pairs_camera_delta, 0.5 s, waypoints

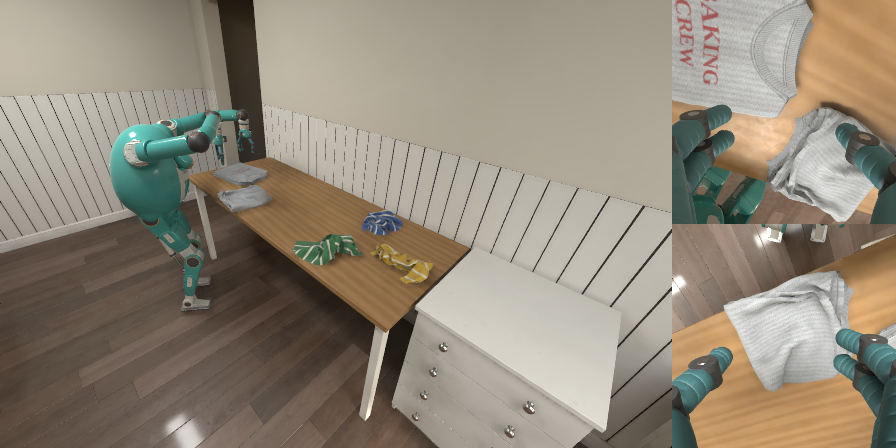R -674 -380 1651, -4 85 52, -42 -49 76, 84, tips 0 -51 146, 12 49 147, -12 49 147. L -629 -521 1977, -4 86 52, 91 25 -34, 84, tips 0 51 146, 12 -50 147, -12 -49 147. Base. Camera 1666, 5 -85 -52

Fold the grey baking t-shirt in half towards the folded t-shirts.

R: position x=+0 y=+0 z=+0 rotation rx=-0.1 ry=+0.2 rz=+0.0 grip=-1 thumb thumb_x=+0 thumb_y=+0 thumb_z=+0 index index_x=+0 index_y=+0 index_z=+0 middle middle_x=+0 middle_y=+0 middle_z=+0 | L: position x=+0 y=+0 z=+0 rotation rx=-0.1 ry=+0.2 rz=+0.1 grip=+1 thumb thumb_x=+0 thumb_y=+0 thumb_z=+0 index index_x=+0 index_y=+0 index_z=+0 middle middle_x=+0 middle_y=+0 middle_z=+0 | base forward=-41 left=+66 turn_left=+0.0
